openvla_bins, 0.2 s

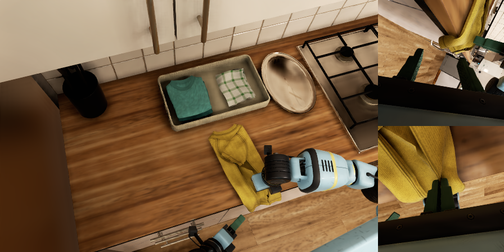R 264 203 1004, 9 40 91, 95 -30 3, 3. L 157 328 981, 63 -34 70, 36 -67 -65, 61. Base. Camera 1944, 1 -42 -91

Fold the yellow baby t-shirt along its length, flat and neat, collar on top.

127 128 128 128 129 128 5 128 128 128 128 128 128 141 128 128 128
